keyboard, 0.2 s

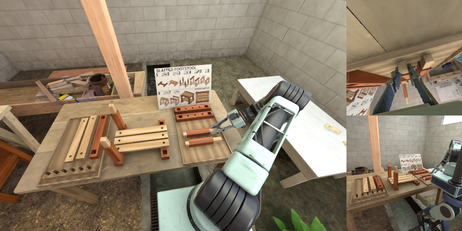R 261 701 486, -79 61 -12, 15 0 -99, 23. Base. Camera 1457, 0 75 66, 100 0 0

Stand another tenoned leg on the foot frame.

> a3 r18 x23
